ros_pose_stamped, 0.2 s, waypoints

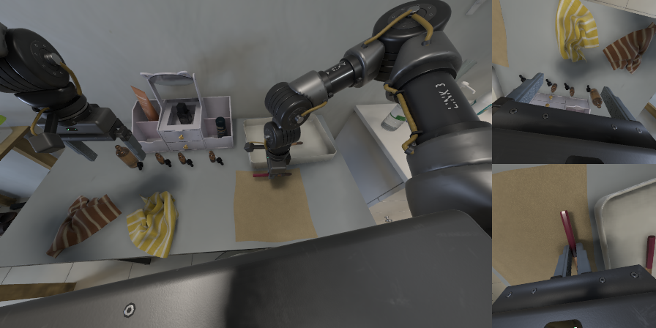R 408 -162 45, 1 0 -100, 99 -14 1, 11. L 420 252 241, 0 1 -100, 17 99 0, 110. Base. Head -11 55. Camera 120 -13 557, 56 -11 -82, -19 -98 0
right_pose: {position: {x: 0.4080, y: -0.1620, z: 0.0445}, orientation: {x: 0.754, y: 0.657, z: 0.002, w: 0.002}}
right_gripper: {position: 0.0112}
left_pose: {position: {x: 0.4196, y: 0.2517, z: 0.2413}, orientation: {x: -0.085, y: -0.996, z: -0.003, w: 0.002}}
left_gripper: {position: 0.1100}
base: {forward: 0.0000, left: 0.0000, turn_left: 0.000}
head: {pan: -0.189, tilt: 0.967}

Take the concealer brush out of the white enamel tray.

right_pose: {position: {x: 0.4073, y: -0.1608, z: 0.0314}, orientation: {x: 0.754, y: 0.657, z: 0.003, w: 0.002}}
right_gripper: {position: 0.0081}
left_pose: {position: {x: 0.4197, y: 0.2514, z: 0.2412}, orientation: {x: -0.085, y: -0.996, z: -0.003, w: 0.002}}
base: {forward: 0.0001, left: 0.0000, turn_left: 0.000}
